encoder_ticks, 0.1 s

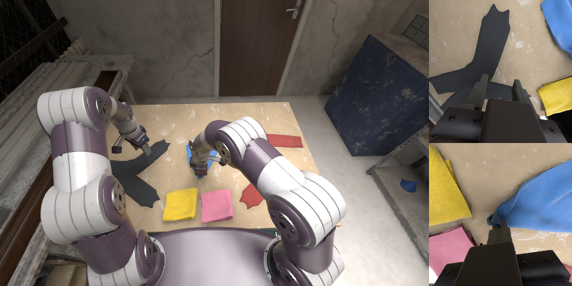R joints -35 27 49 69 -2 31 -53, 420 55 872, 7 2 -100, 100 0 7, 3. L joints 16 23 29 86 2 37 -48, 479 307 966, 8 0 -100, -50 -87 -4, 50. Torso joints 731. Base. Head 0 52. Camera 18 2 1600, 62 0 -79, 0 -100 0
1652,2358,2608,2831,2020,2398,1445,3,2234,2312,2379,3027,2072,2469,1503,50,731,0,0,2048,2048,2639

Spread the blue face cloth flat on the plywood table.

1642,2376,2608,2832,2040,2415,1439,0,2231,2315,2382,3027,2063,2463,1519,50,731,0,0,2048,2047,2639
